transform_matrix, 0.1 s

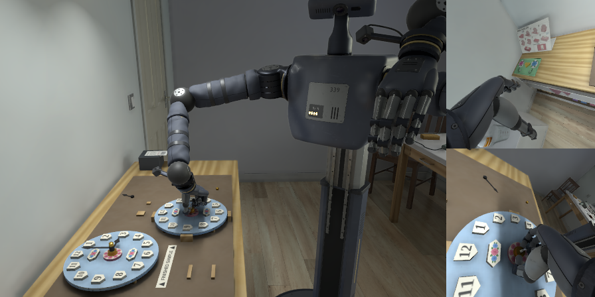R 360 -365 45, 2 -8 -100, -97 -25 0, 9, tips 18 29 107, 18 62 108, 7 44 69, -10 40 61, -21 40 55. L 476 269 455, 0 0 -100, -100 0 0, 96, tips 15 12 123, 21 -106 124, 4 -106 125, -13 -107 122, -28 -104 102. Base. Camera 1042 403 607, -71 -64 -30, -66 75 -2
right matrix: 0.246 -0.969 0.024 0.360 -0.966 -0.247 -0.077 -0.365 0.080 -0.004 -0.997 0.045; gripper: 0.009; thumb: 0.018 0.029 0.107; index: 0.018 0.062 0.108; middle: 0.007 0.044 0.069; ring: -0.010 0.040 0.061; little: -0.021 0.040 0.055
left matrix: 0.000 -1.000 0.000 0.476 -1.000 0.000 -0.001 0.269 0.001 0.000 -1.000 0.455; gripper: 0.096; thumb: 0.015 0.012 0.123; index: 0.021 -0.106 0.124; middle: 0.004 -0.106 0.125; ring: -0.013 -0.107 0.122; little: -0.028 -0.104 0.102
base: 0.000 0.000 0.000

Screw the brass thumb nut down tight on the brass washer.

right matrix: -0.242 -0.970 -0.015 0.360 -0.967 0.242 -0.078 -0.366 0.080 -0.004 -0.997 0.045; gripper: 0.000; thumb: 0.018 0.033 0.105; index: 0.019 0.056 0.105; middle: 0.007 0.044 0.066; ring: -0.010 0.040 0.060; little: -0.020 0.039 0.054
left matrix: 0.000 -1.000 0.000 0.475 -1.000 0.000 0.000 0.268 0.000 0.000 -1.000 0.456
base: 0.000 0.000 -0.001
